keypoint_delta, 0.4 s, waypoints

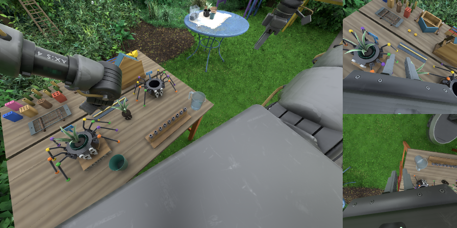R 425 290 588, -12 99 6, -45 0 -89, 16. L -361 422 319, -65 70 31, 43 -1 90, 28. Base. Camera 717, 0 84 54, 100 0 0

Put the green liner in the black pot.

R503500499499500501499500501 L501500500500499500500499500 B467497609
